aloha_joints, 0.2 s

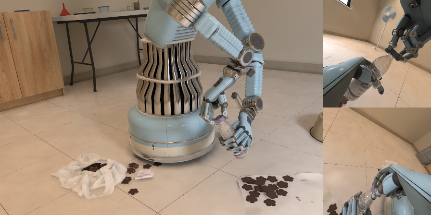R joints 93 57 -101 108 -104 79 28, 459 -195 334, 22 29 -93, -59 -72 -36, 22, tips 15 68 128, 26 106 127, 6 107 127, -9 65 58, -21 62 51. L joints 63 17 -88 45 19 31 87, 461 -169 228, -58 -63 -52, -75 66 2, 19, tips 16 -63 128, 24 -104 127, 6 -92 128, -11 -109 122, -28 -126 107. Torso joints 24. Camera 1053 -1039 739, -69 64 -32, 70 71 -7
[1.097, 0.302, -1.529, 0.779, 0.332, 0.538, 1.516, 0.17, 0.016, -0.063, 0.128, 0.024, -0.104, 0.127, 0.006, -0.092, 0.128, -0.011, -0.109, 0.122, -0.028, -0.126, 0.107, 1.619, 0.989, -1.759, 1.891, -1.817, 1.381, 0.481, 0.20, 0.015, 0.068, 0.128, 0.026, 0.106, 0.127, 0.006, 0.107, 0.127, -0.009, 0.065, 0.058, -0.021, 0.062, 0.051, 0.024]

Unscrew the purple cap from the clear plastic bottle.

[1.096, 0.303, -1.526, 0.783, 0.331, 0.532, 1.509, 0.04, 0.017, -0.072, 0.126, 0.024, -0.097, 0.126, 0.006, -0.085, 0.125, -0.011, -0.108, 0.122, -0.028, -0.126, 0.107, 1.628, 0.971, -1.781, 1.924, -1.873, 1.408, 0.500, 0.06, 0.017, 0.085, 0.123, 0.024, 0.094, 0.124, 0.006, 0.095, 0.124, -0.010, 0.065, 0.058, -0.021, 0.062, 0.050, 0.024]
